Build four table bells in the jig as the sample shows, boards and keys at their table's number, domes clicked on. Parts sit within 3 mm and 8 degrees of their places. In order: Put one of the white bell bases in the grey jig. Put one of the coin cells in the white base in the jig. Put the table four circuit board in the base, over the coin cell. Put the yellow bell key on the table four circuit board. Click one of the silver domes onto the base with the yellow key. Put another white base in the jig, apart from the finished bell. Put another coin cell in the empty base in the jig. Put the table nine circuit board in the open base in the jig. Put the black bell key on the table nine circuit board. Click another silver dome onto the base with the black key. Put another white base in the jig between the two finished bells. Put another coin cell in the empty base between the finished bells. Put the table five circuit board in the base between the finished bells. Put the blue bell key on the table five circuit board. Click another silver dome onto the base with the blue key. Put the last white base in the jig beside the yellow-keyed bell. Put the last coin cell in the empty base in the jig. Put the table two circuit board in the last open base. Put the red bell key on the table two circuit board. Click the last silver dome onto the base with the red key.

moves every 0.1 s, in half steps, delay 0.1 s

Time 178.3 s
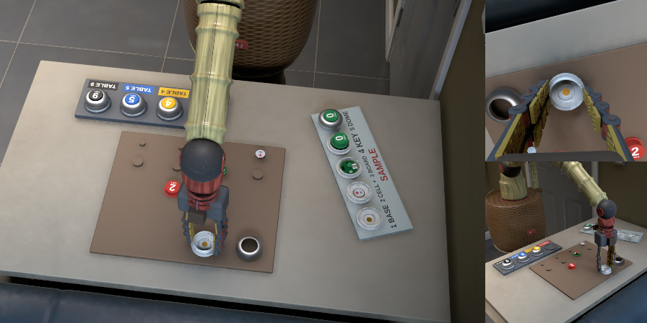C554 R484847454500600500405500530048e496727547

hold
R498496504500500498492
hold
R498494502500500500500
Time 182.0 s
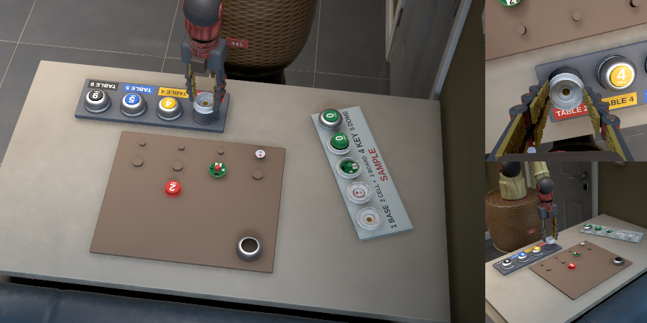C554 R482837544500600500405500530048e496678596

hold
R498504502
R498510502
R498518502
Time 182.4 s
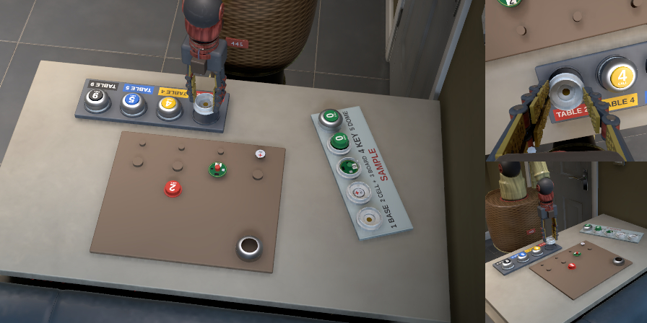C554 R482838543500600500405500530048e496679595

R498522502
R500524502
R500520502
R500514504
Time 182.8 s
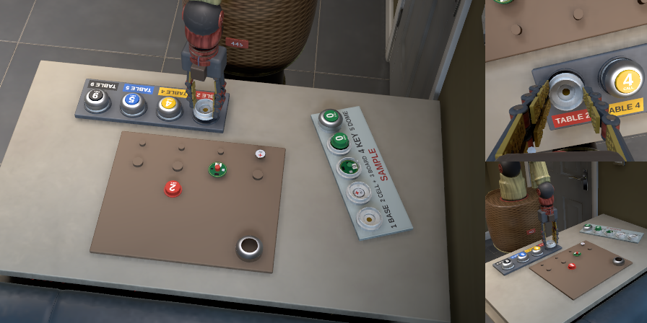C554 R482843543500600500405500530048e495682592

R498508502
R498504502
R500504502
R500502502
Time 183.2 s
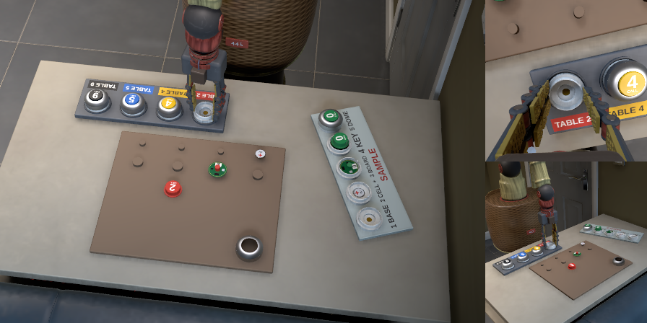C554 R482846543500600500405500530048e494683590

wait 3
R500498502500500500510
R500498502500500500509
hold
hold
